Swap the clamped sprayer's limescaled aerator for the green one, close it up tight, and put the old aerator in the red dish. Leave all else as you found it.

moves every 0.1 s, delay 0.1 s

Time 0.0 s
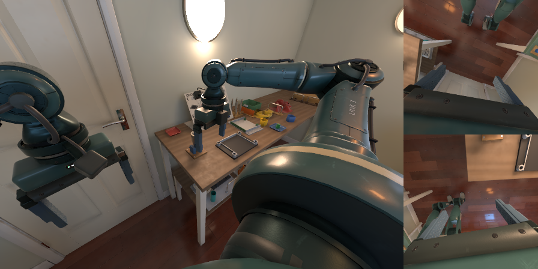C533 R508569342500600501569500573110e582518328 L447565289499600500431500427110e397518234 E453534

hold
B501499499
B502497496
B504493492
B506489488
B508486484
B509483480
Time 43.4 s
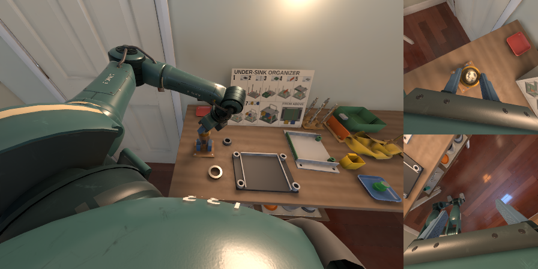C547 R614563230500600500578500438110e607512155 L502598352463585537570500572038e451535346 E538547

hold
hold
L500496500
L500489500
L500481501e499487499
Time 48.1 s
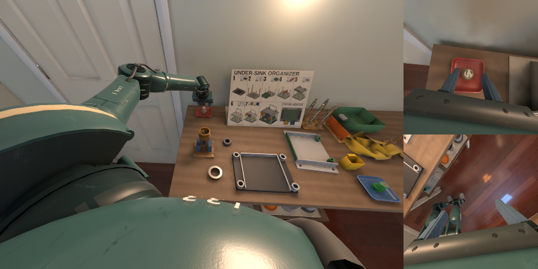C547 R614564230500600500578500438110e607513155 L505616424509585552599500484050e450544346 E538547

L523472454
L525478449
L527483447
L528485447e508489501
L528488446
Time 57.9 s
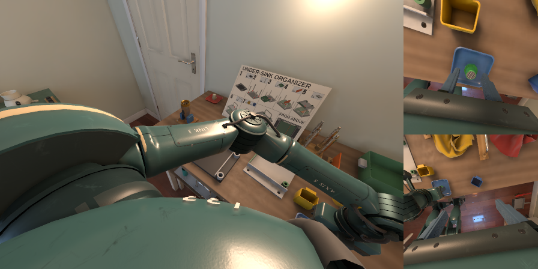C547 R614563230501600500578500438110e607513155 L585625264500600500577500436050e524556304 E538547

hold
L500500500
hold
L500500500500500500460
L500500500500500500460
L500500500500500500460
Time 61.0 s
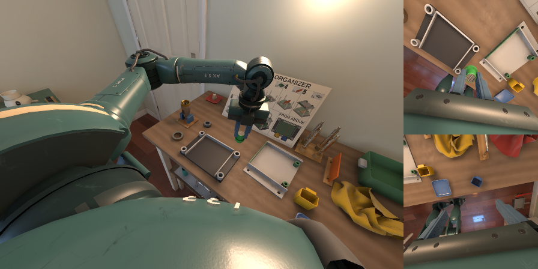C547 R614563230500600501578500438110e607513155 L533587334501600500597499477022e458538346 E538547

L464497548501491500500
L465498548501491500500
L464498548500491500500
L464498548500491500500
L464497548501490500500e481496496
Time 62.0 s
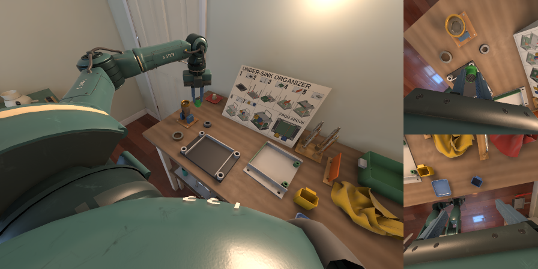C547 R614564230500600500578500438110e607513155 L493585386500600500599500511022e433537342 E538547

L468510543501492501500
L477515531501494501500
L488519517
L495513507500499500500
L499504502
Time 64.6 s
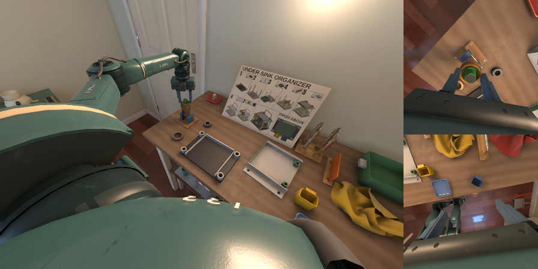C547 R614564230500600500578500438110e608513155 L478601405500600500600500494051e435542343 E538547

hold
hold
L499498500
L499489500
L501479500
L507475498500498500500
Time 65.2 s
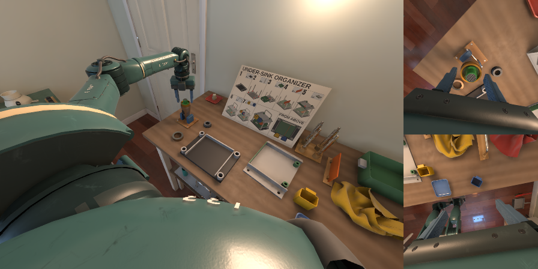C547 R614564230500600500578500438110e608513155 L478599405500600500600500494061e435542343 E538547

L515476496500496500500
L530486491500492500500
L543499486499488500500
L548512484499487500500
L546524486500487500500
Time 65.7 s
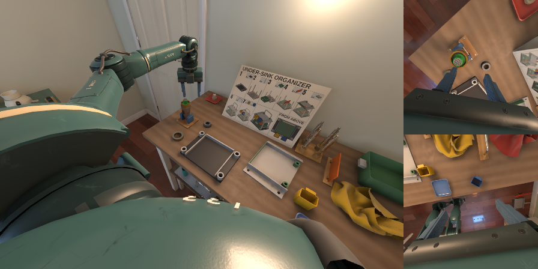C547 R614564230501600500578500438110e608513155 L490590401500600500600500506061e440539345 E538547

L536537489500489500500e524511504
L526546492500492500500
L516551494500496500500
L509550497500498499500
L504540498500499499500
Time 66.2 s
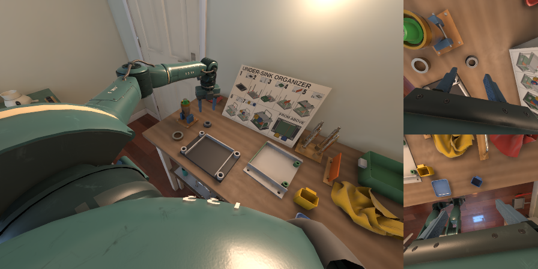C547 R614563230500600500578500438110e607512155 L507610396499600500597501523061e452546346 E538547

L501527499
L500513500
L500504500
hold
hold
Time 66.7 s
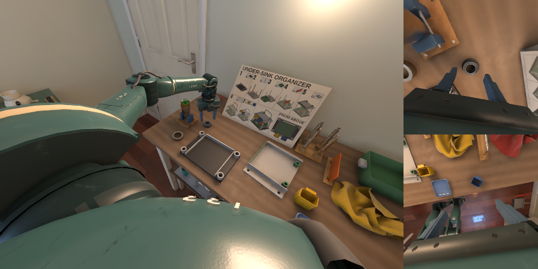C547 R614563230501600500578500438110e607512155 L508623395500600500597500524061e455552345 E538547

L500510501
L499519501
L499521501
L500517500
L501509500
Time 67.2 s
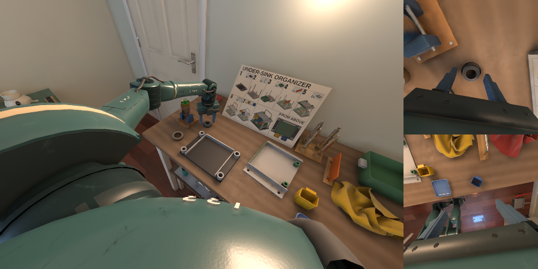C547 R614563230500600500578500438110e607513155 L508630395500600500597500524061e457555344 E538547

L500503500
hold
hold
L500500500500500500460
L500500500500500500460
L500500500500500500460
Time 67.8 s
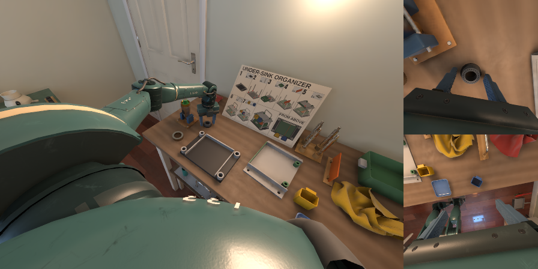C547 R614563230500600500578500438110e607513155 L508632395500600500597500524057e457556344 E538547

L500500500500500500460
L500500500500500500460
hold
L500498500
L500490500
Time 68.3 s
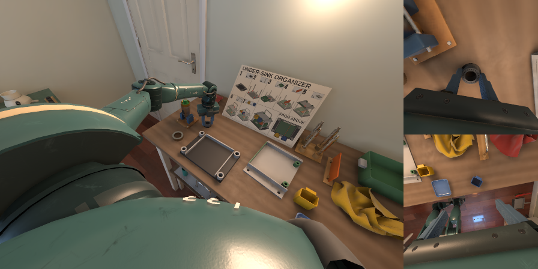C547 R614563230500600500578500438110e607513155 L508632395500600500597500524039e457556344 E538547

L499479500
L499465500
L498453501
L496446502
L492444503
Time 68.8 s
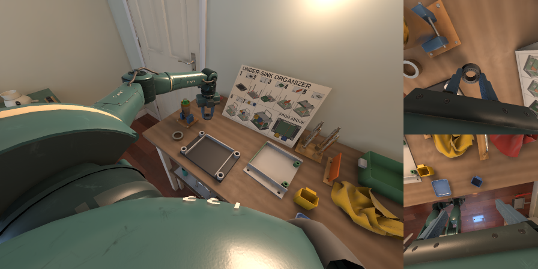C547 R614563230500600500578500438110e607512155 L507614396500600501597500524039e453549345 E538547

L485444505
L478448507
L466458510
L456470513500499501500
L451486514
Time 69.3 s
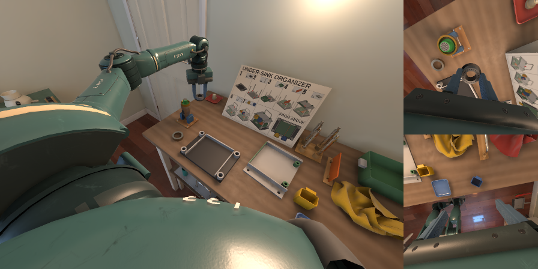C547 R614563230500600500578500438110e607512155 L495588399500600500597500524039e444538345 E538547

L454499514
L468511510
L484517505
L494513501
L499505501
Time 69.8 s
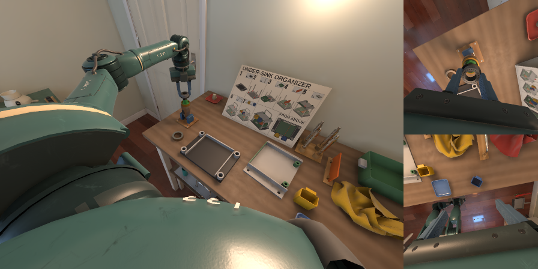C547 R614563230500600500578500438110e607513155 L478590404500600500597500524039e435538343 E538547

hold
hold
L500505500
L500510500500501500500
L500513500500506500500
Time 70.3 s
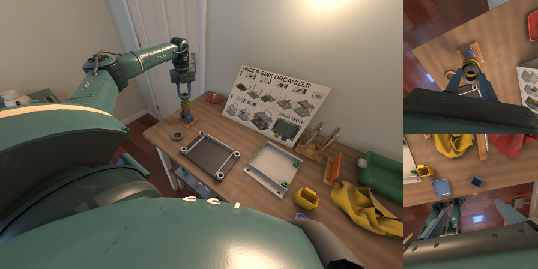C547 R614563230500600500578500438110e607513155 L478592405500600500597500524039e435539343 E538547

L500512500500511500500
L500510500500513500500
L500509500500513500500
L500508500500513500500
L500507500500512500500
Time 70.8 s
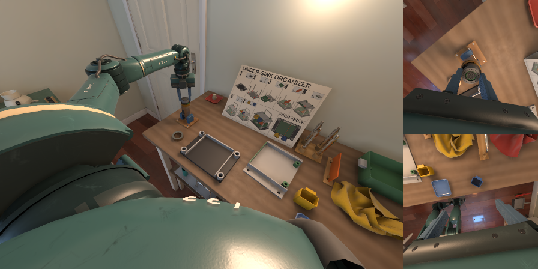C547 R614563230500600500578500438110e607513155 L478598405500600500600500504039e435541343 E538547

L500504500500508500500
hold
hold
L500502499500500500540
L500502499500500500540
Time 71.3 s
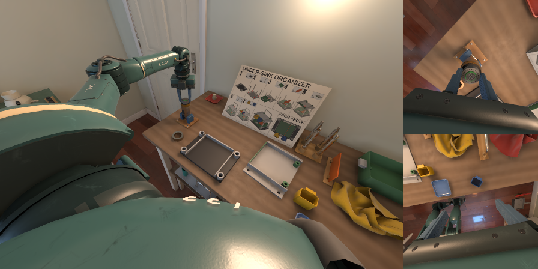C547 R614563230501600500578500438110e607513156 L478599405500600500600500494039e435542343 E538547

L500501500500499500537
hold
L500500500500500500500
hold
hold
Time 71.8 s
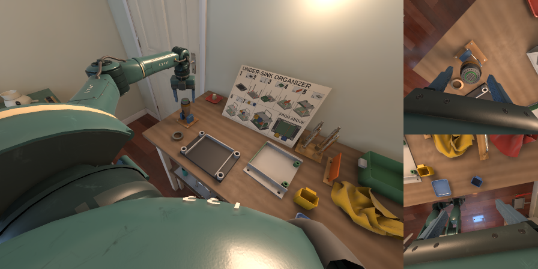C547 R614563230500600500578500438110e607513155 L478599405500600500600500494080e435542343 E538547

hold
L500498500
L500489500
L499480499
L497476491500498500500e489488497
L495479480500495500500
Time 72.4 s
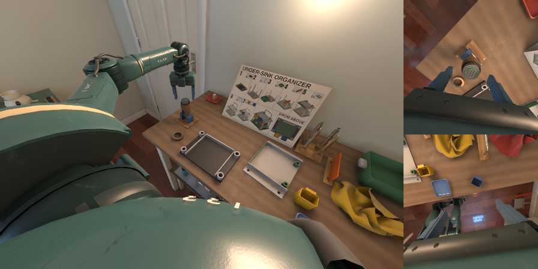C547 R614563230500600500578500438110e607513155 L477594404500600500600500495080e434540343 E538547

L490489465499491500500
L487501454499488500500
L485514450499487500500
L486525453499487499500
L490538462499490499500
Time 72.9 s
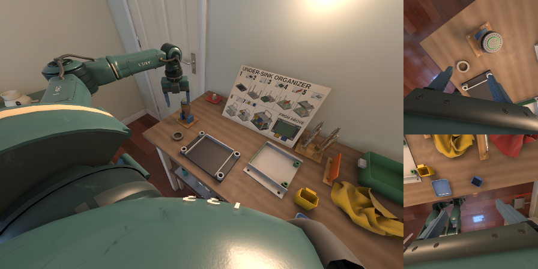C547 R614564230500600500578500438110e608513155 L471594383500600501599500514080e417539335 E538547

L493547472499493500500
L495551483499495500500
L497550490
L498540495500499500500
L499527498
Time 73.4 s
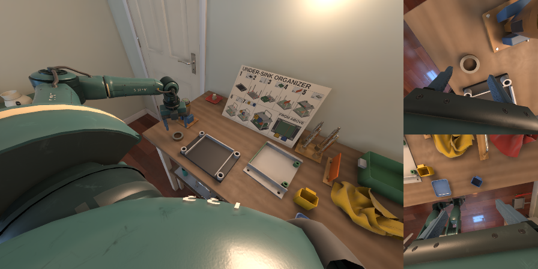C547 R614564230500600500578500438110e608513155 L468619372500600500597500524080e410542330 E538547

L500513500
L500504500
L500500500
hold
L500502500
L499511501
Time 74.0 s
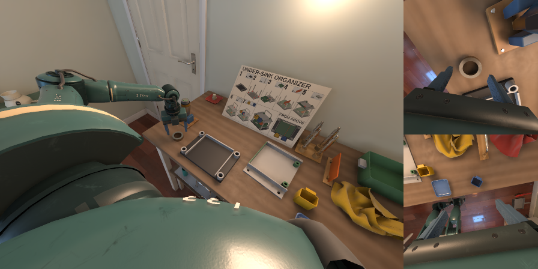C547 R614564230501600500578500438110e608513155 L468624372500600500597500524080e411544330 E538547

L498521502
L499523501
L500519500
L500510500
L500503500
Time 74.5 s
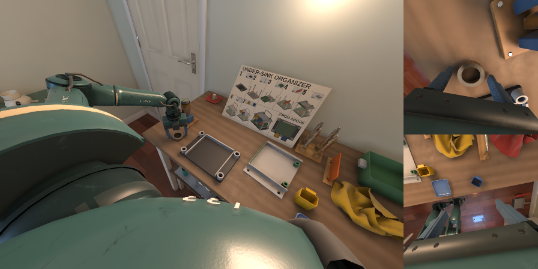C547 R614564230500600500578500438110e608513155 L468633372500600500597500524080e413547332 E538547

hold
hold
L500500500500500500460
L500500500500500500460
L500500500500500500460
L500500500500500500460
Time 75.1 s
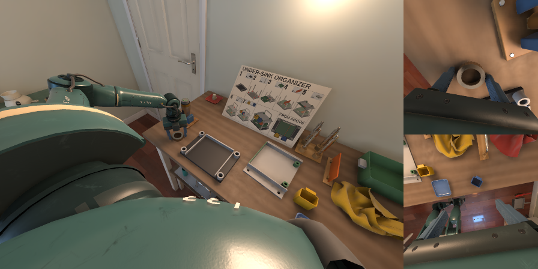C547 R614564230500600500578500438110e608513155 L468634372500600500597500524067e413547332 E538547

L500500500500500500460
L500500500500500500490
L500495500500500500490
L500487500500500500490
L500474501
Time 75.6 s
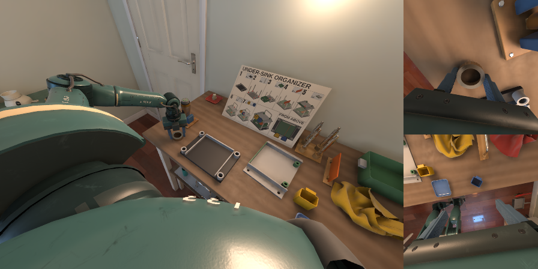C547 R614564230500600500578500438110e608513155 L467632372500600500597500524058e413547332 E538547

L500462501500499500500
L501453503500497500500
L502448506500494500500
L504447511499488500500
L505448516499482500500e506490507
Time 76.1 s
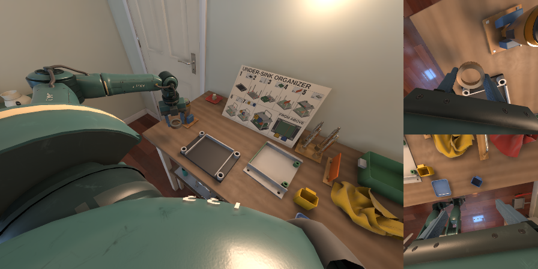C547 R614564230501600500578500438110e608513155 L468609374500600501595500531058e409542329 E538547

L508454524500473500500e514491511
L510462533500463501500e523494517
L512474539500456501500e530496520
L513484541500453500500
L512494540500454500500
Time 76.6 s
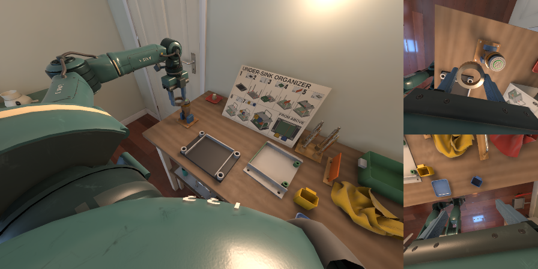C547 R614563230501600500578500438110e607513155 L473588390500600500558500582058e419538336 E538547

L511503537501458501500
L508511528501468501500
L505517516501481500500
L501516507501491500500
L500508503
